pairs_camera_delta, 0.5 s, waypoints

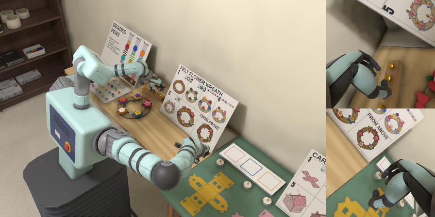R 175 230 1459, 1 74 67, 70 -48 53, 21, tips 13 16 91, 14 63 91, 5 37 62. L -36 -103 1927, 0 75 66, -98 12 -14, 15, tips 14 -20 90, 14 -59 92, 5 -36 63. Base. Camera 1253, 0 -75 -66

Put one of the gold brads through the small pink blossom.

R: position x=+0 y=+0 z=+0 rotation rx=+0.0 ry=+0.0 rz=+0.0 grip=-1 thumb thumb_x=+0 thumb_y=+0 thumb_z=+0 index index_x=+0 index_y=+0 index_z=+0 middle middle_x=+0 middle_y=+0 middle_z=+0 | L: position x=-1 y=+18 z=+17 rotation rx=+0.0 ry=+0.7 rz=+0.0 grip=-1 thumb thumb_x=+0 thumb_y=+1 thumb_z=+0 index index_x=+0 index_y=+0 index_z=+0 middle middle_x=+0 middle_y=+0 middle_z=+1 | base forward=+0 left=+0 turn_left=+0.0
